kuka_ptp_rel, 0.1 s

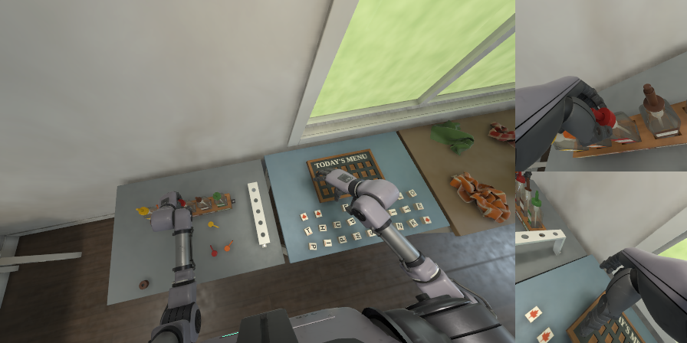R joints -27 42 131 36 -58 1, 350 -330 1091, 0 0 -100, 91 42 0, 96, tips 15 -12 123, 26 105 124, 5 106 125, -16 106 122, -40 102 103. L joints -5 3 92 -9 -52 21, 448 321 950, -1 1 -100, -96 -28 1, 29, tips 15 -25 124, 22 -69 126, 5 -67 125, -12 -42 56, -28 -40 51. Torso joints 702. Base. Camera 215 -11 1789, 35 -7 -93, -20 -98 0

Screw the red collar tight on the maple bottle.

L: PTP_REL {A1 0.70, A2 3.84, A3 0.19, A4 12.82, A5 -1.83, A6 -15.13}
L: GRIP(13.8)
